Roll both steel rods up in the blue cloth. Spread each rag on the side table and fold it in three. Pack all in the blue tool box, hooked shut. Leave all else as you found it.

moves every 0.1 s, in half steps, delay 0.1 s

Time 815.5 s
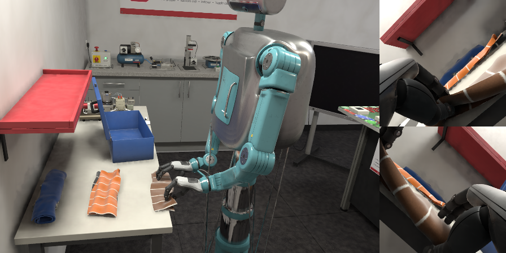C522 R482698565436574481429433478050t515514625i521580625m504580626e543626628 L489691524434575490574566512000t515461624i521447625m505447625e559622482

R493500501506502476500m500497500 L488498497502500496500
R494500499507502475500i500498501 L488498497502498496500
R489500500509502475500 L486500498500498496500
R486500498507502475500m500497500 L483500499500500496500
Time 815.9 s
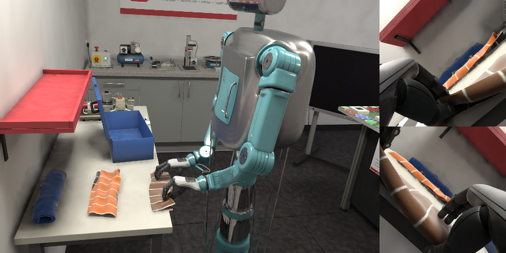C522 R481696565448584485419446476050t515514625i521579625m504580625e546626633 L487690523437577490576564512000t515461624i521447625m505447625e558621481

R483502499507502475500 L479498497502502496500
R481502498506502476500 L476498494502500495500
R477504497505502478500 L474500495501500494500
R476504496504502482500i500500499 L474500495501500494500
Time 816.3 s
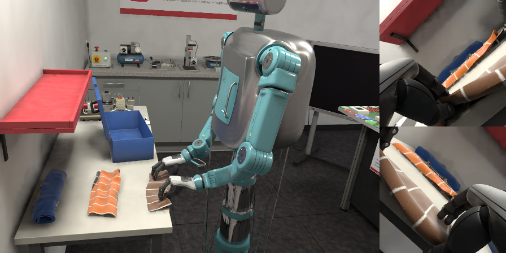C522 R479695564461592489412460475049t515514625i521578626m504578625e546626634 L483690523439579491578561513000t515461624i521447625m505447625e556620480

R482506496504502486500 L479500497
R487508499502502490500m501500502 L486500498
R494508499501500492500m501501502 L492500499
Ri501501500m501502502 L496500498501500498500
